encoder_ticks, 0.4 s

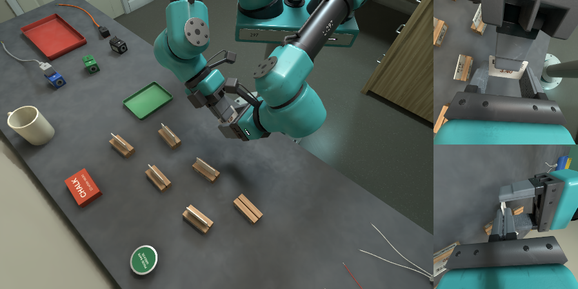R joints 7 39 90 37 38 -8, 686 -248 925, 35 61 -71, 35 62 70, 1. L joints -27 76 38 28 78 82, 698 -225 912, -35 -61 -71, -87 50 0, 59. Camera 1085 -234 1412, -53 -5 -84, -9 100 0
2124,2494,3075,2474,2475,1953,1,1739,2918,2479,2367,2930,2981,59

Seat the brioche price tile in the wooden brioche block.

2124,2493,3075,2475,2476,1954,0,1739,2917,2478,2367,2933,2982,94
